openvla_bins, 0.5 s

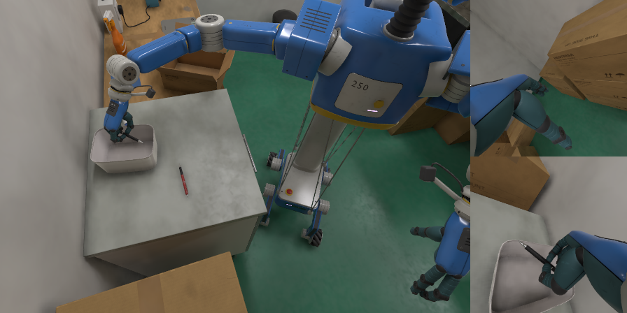R -369 -68 838, -3 51 86, -49 74 -46, 0, tips 18 35 106, 19 55 108, 6 44 65. L 368 208 502, -4 51 86, 30 -81 50, 96, tips 15 12 123, 21 -106 124, 4 -106 125. Base. Camera 1731, 4 -51 -86

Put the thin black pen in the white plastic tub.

114 135 138 128 123 119 1 128 128 128 128 128 128 128 128 128 128 128 128 128 128 128 255 128 128 128 128 128 128 128 128 128 128 128 128
